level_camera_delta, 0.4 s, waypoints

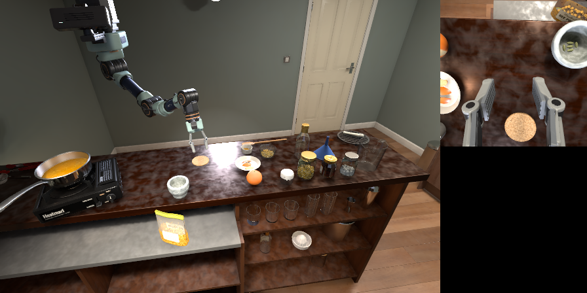R -121 533 873, 16 95 -29, -97 10 -21, 48. Base. Camera 1786, -3 52 85, 100 5 0

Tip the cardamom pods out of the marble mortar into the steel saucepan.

R399554453526546499500 B500500500
